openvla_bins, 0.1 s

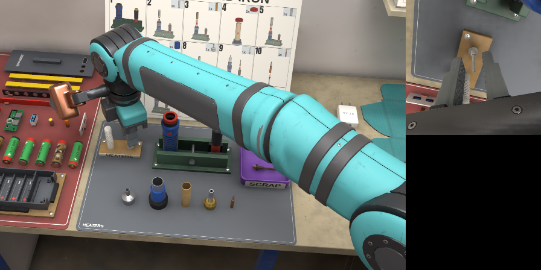R -156 1 976, -5 64 77, 45 70 -56, 22. Camera 814, 5 -64 -77

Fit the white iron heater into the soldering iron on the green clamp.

128 128 128 128 128 128 52
